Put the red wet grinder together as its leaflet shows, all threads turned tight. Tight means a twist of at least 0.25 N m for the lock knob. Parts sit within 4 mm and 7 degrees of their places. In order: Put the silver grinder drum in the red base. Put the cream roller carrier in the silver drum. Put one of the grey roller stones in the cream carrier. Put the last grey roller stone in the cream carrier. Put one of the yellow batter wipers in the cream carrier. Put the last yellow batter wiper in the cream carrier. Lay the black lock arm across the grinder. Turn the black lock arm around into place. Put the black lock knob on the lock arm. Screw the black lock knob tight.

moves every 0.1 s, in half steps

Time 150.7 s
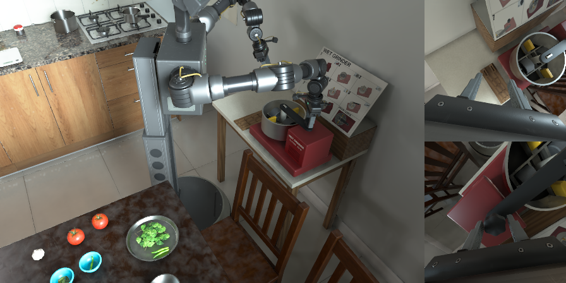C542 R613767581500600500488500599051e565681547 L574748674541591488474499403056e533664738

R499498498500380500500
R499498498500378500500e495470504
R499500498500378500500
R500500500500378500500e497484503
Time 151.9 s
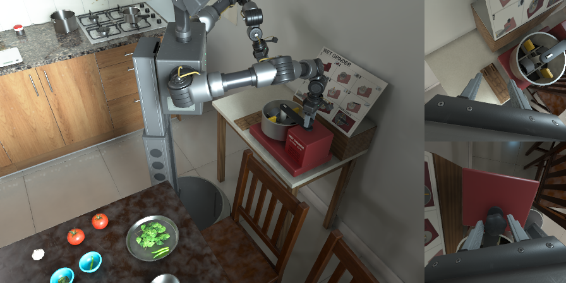C542 R613767581500600500447500415051e564675549 L574748675541591488474499403056e533664738

R500500500500378500500e499498498
R500498500500378500500e500500500
R500500500500378500500e500504496
R500500500500378500500e500504496
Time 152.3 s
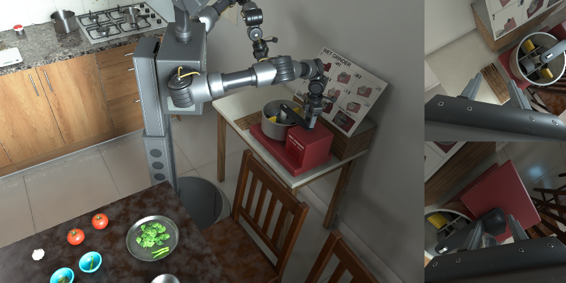C542 R613766581500600500515500401051e564675549 L574748674541591488474499403056e533664738

R500500500500378500500
R500500500500378500500e499496498
R500500500500378500500e499498498
R498500501500376500500e501504497
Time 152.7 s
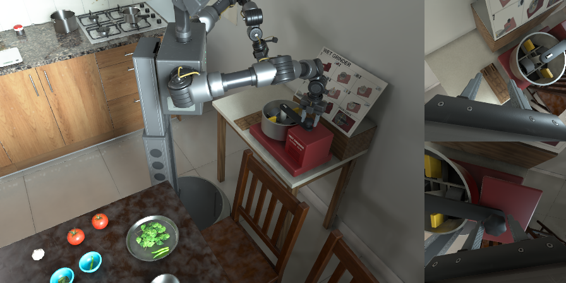C542 R613767581500600500588500453051e564674549 L574748674541591488474499403056e533664738

R499500498500378500500e500498500
R499500498500380500500e500500496
R499500498500378500500e500498500
R500498500500378500500
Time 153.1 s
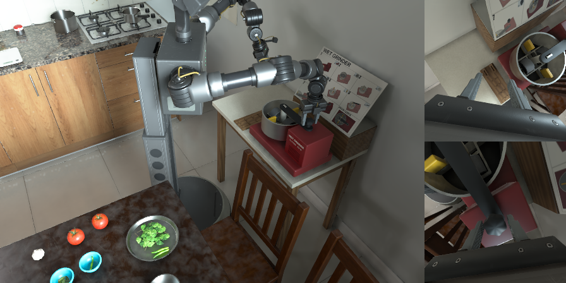C542 R613767581500600500595500532051e564674548 L574748674541591488474500403056e533664738

R500498500500386500500
R500498500500424500500
R500500500500466500500
hold
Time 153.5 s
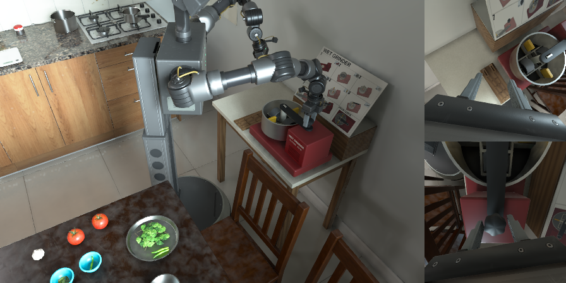C542 R613766581500600500572500570051e563671550 L574748675541591488474499403056e533664738

R499500498500500500460
R499500498500502500460
R500500500500502500460
R500500500500500500460
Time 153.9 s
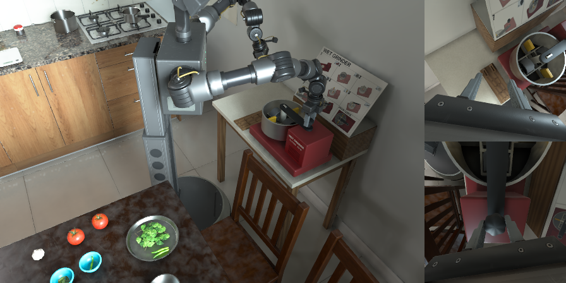C542 R613767581500600500572500570040e563671549 L574748674541591488474500404056e533664738

R500500500500500500490
R500500500500500500490
R500500500500500500490
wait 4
R500500500500546500500
R500500500500592500500e507530489
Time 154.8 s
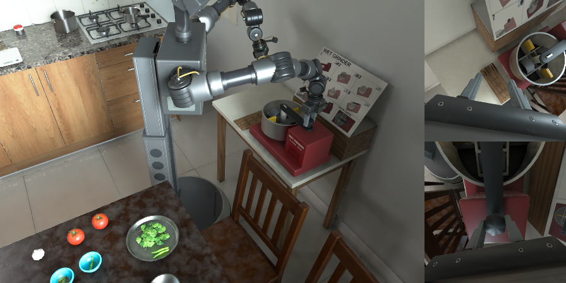C542 R613767581500600500583500556040e563672549 L574748674541591488474500403056e533664738

R500500500500620500500
R501500502500622500500
R501500502500622500500
R501500502502622499500
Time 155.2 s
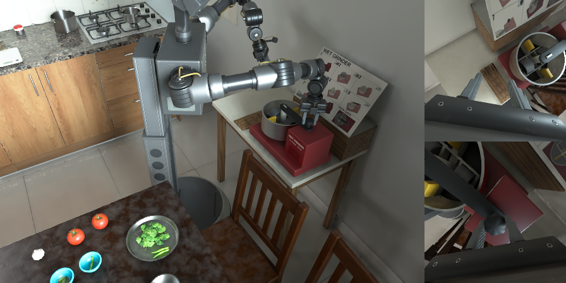C542 R613767581500600500599500489040e564678548 L574748674541591489474500404056e533664738

R501500502502622499500e502516495
R503500501500622500500e501504497
R503500501500622500500
R503500501500622500500e501506502
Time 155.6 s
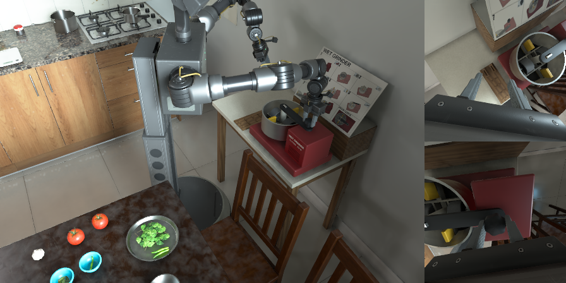C542 R613767581500600500550500414040e565681548 L574748674541591488474500403056e533664738

R503500501502622499500e500500496
R502500499500622500500e499492498
R502500499500622500500e500496496
R502500499500620500500e500502500
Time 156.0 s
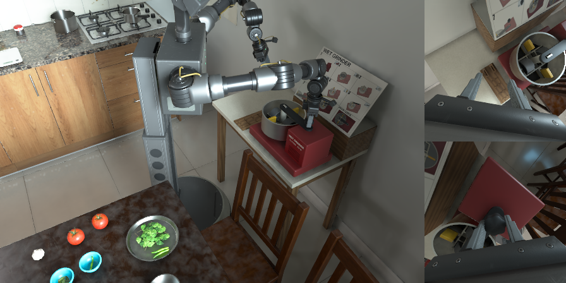C542 R613767581500600500471500404040e565680547 L574748675541591488474499403056e533664738

R502500499500622500500e500500500
R502500499500622500500e500500500
R502500499500622500500e500500500
R502500499500622500500e500498500
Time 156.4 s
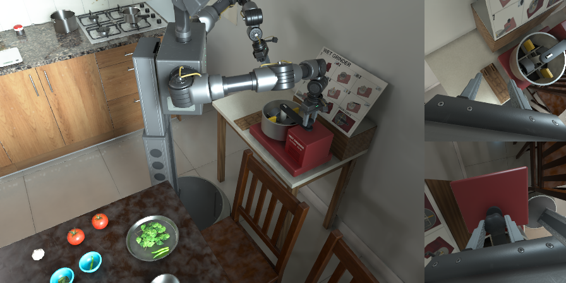C542 R613767582500600500416500446040e565681547 L574748675541591488474500403056e533664738

R502500499500624500500e500500500
R502500499500616500500e500500500
R501500497500590500500
R501500497500562500500e500502500
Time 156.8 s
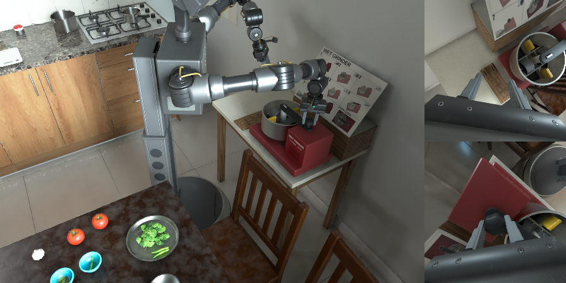C542 R613767582500600500403500523040e565681547 L574748675541591488474499403056e533664738

R501500497500546500500
R501500497500542500500e499496503
R501500497500540500500
R501500497500546500500
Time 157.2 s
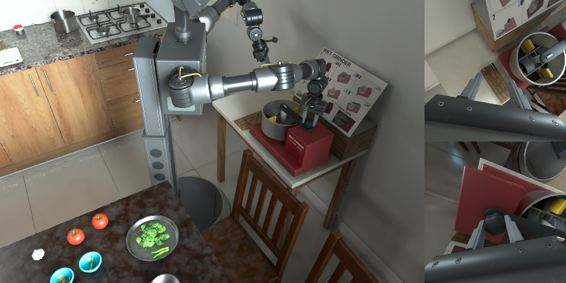C542 R613767582500600500412500547040e565681547 L574748675541591488474500403056e533664738

R501500497500570500500e500498500
R499500498500598500500e499494503
R499500498500616500500e499494503
R499500498500618500500e500502500
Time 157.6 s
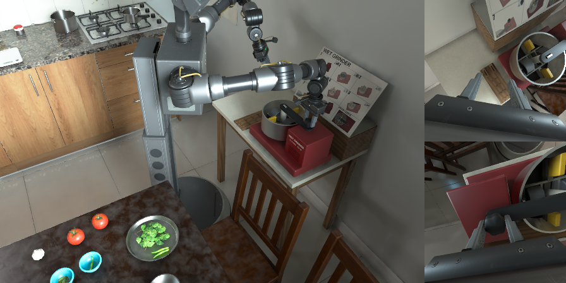C542 R613767581500600500461500592040e565681547 L574749675541591488474499403056e533664738

R499500498500594500500
R499500498500564500500
R500500500500544500500
R500500500500540500500
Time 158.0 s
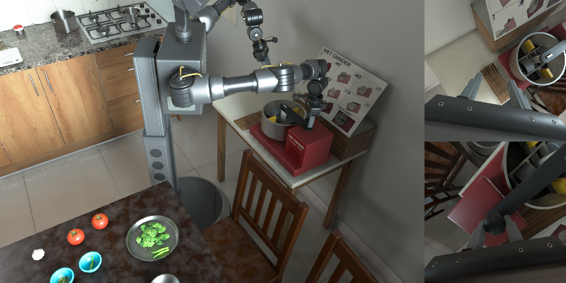C542 R613767581500600500504500600040e565682547 L574748674541591488474499403056e533664738

R500500500500540500500e500502500
R500500500500538500500
R500500500500526500500
hold
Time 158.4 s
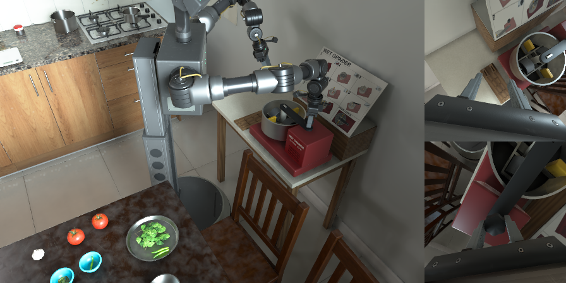C542 R613767581500600500525500597040e565683547 L574748674541591488474500404056e533664738

hold
hold
R500500500500500500511
hold
hold
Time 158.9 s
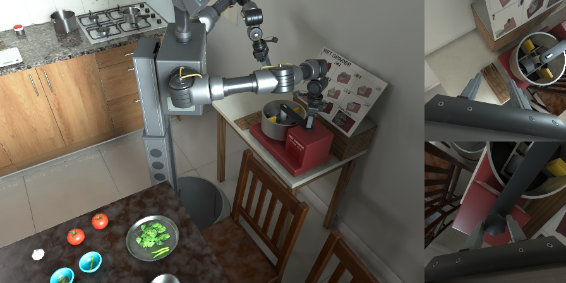C542 R613767581500600500526500597051e565683547 L574748674541591488474500403056e533664738

hold
R500500500500474500500
R500500500500430500500
R500498500500394500500
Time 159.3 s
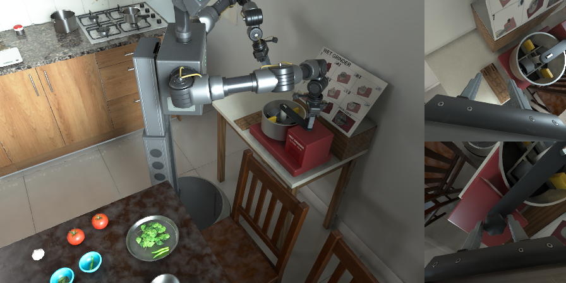C542 R614767581500600500498500600051e565682547 L574748674541591488474500403056e533664738

R499498498500380500500e497472503
R497500499500378500500
R499500498500378500500
R500500500500378500500
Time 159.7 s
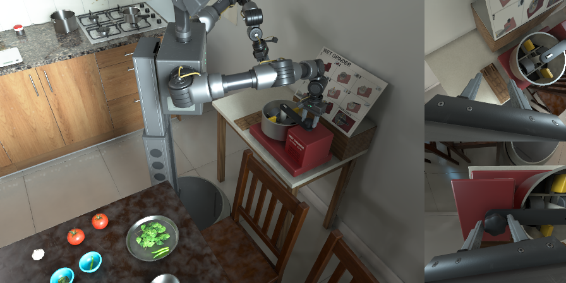C542 R613767581500600500425500566051e564677548 L574748674541591488474499403056e533664738

R500498500500378500500e497484503
R500500500500380500500
R500500500500380500500e500500500
R500500500499378498500e501502502
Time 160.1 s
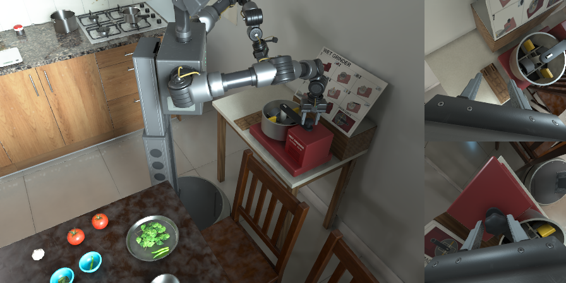C542 R613767581500600500400500491051e564675549 L574748674541591488474499403056e533664738

R497500499500378500500e501504497
R499500498500376500500e499498498
R500498500500378500500e499498498
R500500500500378500500e500500500
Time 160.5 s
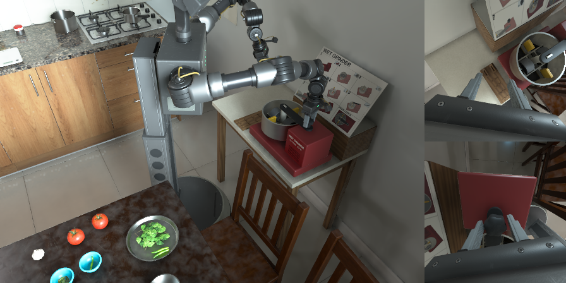C542 R613767581500600500438500421051e564675548 L574748674541591488474500403056e533664738

R500500500500378500500e500500500
R500500500500378500500e500500500
R500500500500376500500e499498498
R500498500500376500500e499498498
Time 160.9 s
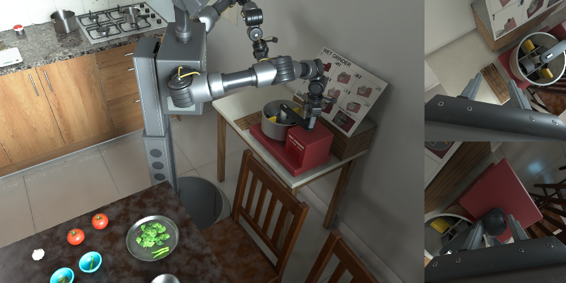C542 R613767581500600500516500401051e564675549 L574748674541591488474499403056e533664738

R500500500500378500500e499498498
R500500500500378500500e500500500
R500500500500378500500e500500500
R500500500500378500500e500502496
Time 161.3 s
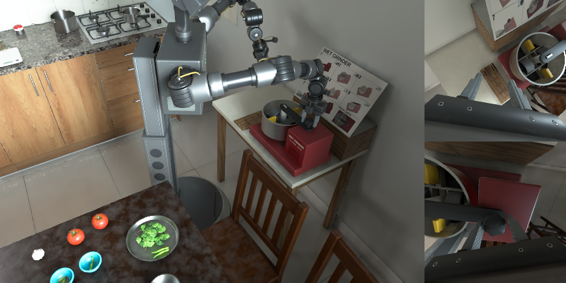C542 R613767581500600500583500444051e564675549 L574748674541591488474500403056e533664738

R500500500500378500500e500502496
R500500500500376500500e500500500
R500500500500378500500e500500500
R500498500500378500500
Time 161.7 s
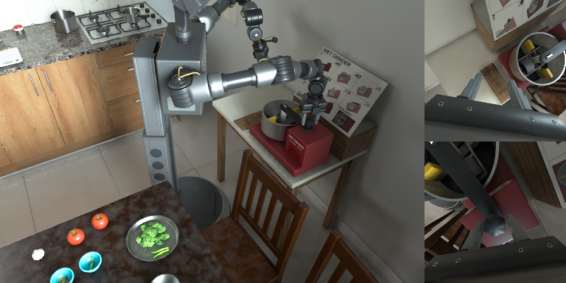C542 R614767581500600500597500523051e564675549 L574748674541591488474499403056e533664738

R498500501500378500500
R497500499500402500500
R497500499500444500500
hold
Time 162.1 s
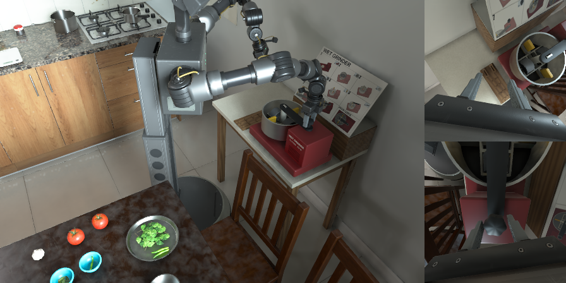C542 R613767581500600500571500570051e563671549 L574748675541591488474499403056e533664738

hold
R502500499500502500460
R500498500500502500460
R500500500500500500460
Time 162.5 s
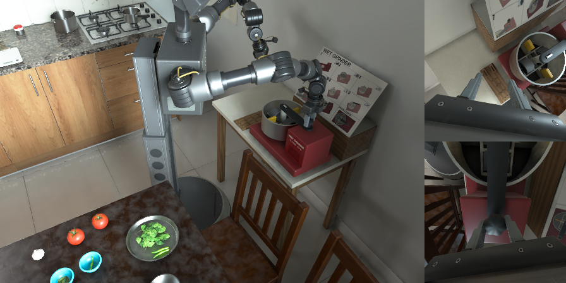C542 R613767581500600500571500570040e563671550 L574748674541591488474500404056e533664738

R500500500500500500490
R500500500500500500490
R500500500500500500490
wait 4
R500500500500546500500
R500500500500592500500
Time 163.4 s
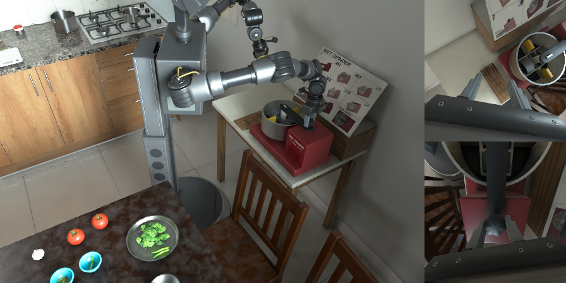C542 R613767581500600500572500569040e563672549 L574748674541591488474500403056e533664738

R500500500500620500500
R501500502500622500500
R501500502500622500500
R501500502500622500500
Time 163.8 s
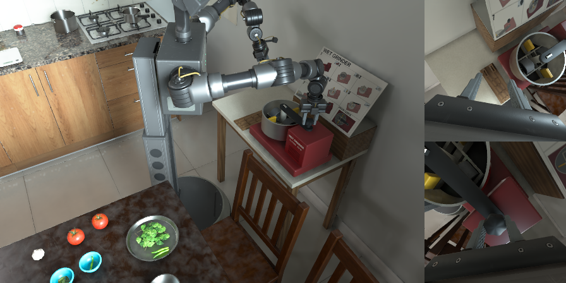C542 R613767581500600500599500489040e564677548 L574748674541591488474500404056e533664738

R501500502502622499500
R503500501502624499500e502518495
R503500501502622499500e501508497
R503500501502624499500e500502500
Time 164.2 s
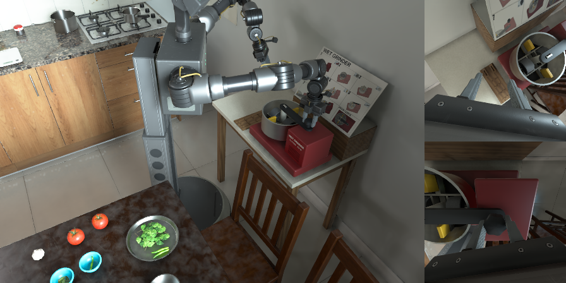C542 R613767581500600500568500427040e565681547 L574748674541591488474500403056e533664738

R503500501500624500500e501502497
R503500501500624500500e500500500
R502500499500622500500e500498496
R502500499500624500500e500496496
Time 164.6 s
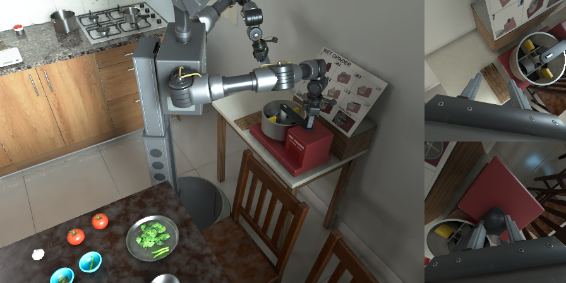C542 R613767581500600500482500402040e565681548 L574748674541591488474500403056e533664738

R502500499500622500500e500500500
R502500499500622500500e500500500
R502500499500622500500e500500500
R502500499500622500500e500500500
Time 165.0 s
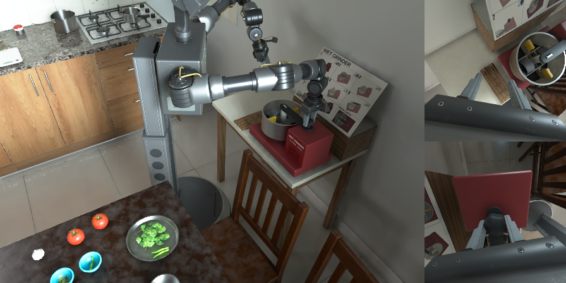C542 R613767582500600500416500446040e565681547 L574748675541591488474500403056e533664738

R502500499500624500500e500500500
R501500497500618500500e500502500
R501500497500592500500e499498503
R501500497500564500500
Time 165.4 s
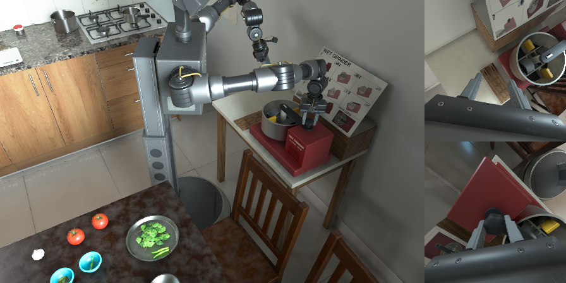C542 R613767582500600500401500512040e565681547 L574748675541591488474499403056e533664738

R501500497500546500500
R501500497500540500500e500500500
R501500497500540500500
R501500497500540500500
